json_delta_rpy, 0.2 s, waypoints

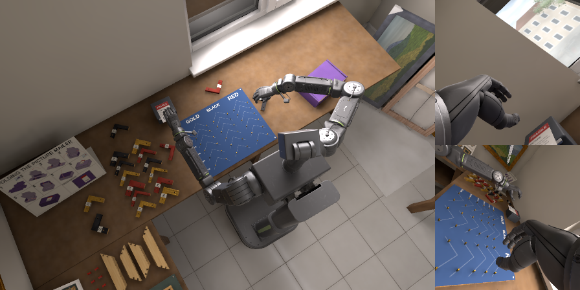R 470 -170 949, 7 15 -99, 43 89 17, 26, tips 13 20 105, 18 58 105, 3 59 105, -10 59 103, -23 61 92. L 648 277 943, 84 -3 -54, -54 6 -84, 33, tips 13 -17 104, 18 -63 105, 3 -62 105, -10 -63 102, -23 -65 92. Base. Camera -81 394 2444, 28 -15 -95, -49 -87 -1

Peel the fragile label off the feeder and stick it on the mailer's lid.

{"right": {"position": {"x": -0.4, "y": -0.4, "z": -0.7}, "thumb": {"thumb_x": 0.0, "thumb_y": 0.8, "thumb_z": 0.0}, "index": {"index_x": 0.0, "index_y": 0.1, "index_z": 0.0}, "middle": {"middle_x": 0.0, "middle_y": -0.1, "middle_z": 0.0}, "ring": {"ring_x": 0.0, "ring_y": -0.1, "ring_z": 0.0}, "little": {"little_x": 0.0, "little_y": -0.2, "little_z": 0.0}}, "left": {"position": {"x": -3.3, "y": 3.8, "z": -20.6}, "rotation": {"roll": -0.4, "pitch": -0.2, "yaw": 0.5}, "thumb": {"thumb_x": 0.1, "thumb_y": 0.3, "thumb_z": 0.0}, "index": {"index_x": 0.0, "index_y": 0.1, "index_z": 0.0}, "middle": {"middle_x": 0.0, "middle_y": 0.7, "middle_z": -0.7}, "ring": {"ring_x": 0.0, "ring_y": 0.2, "ring_z": 0.0}, "little": {"little_x": 0.0, "little_y": 0.2, "little_z": 0.0}}}
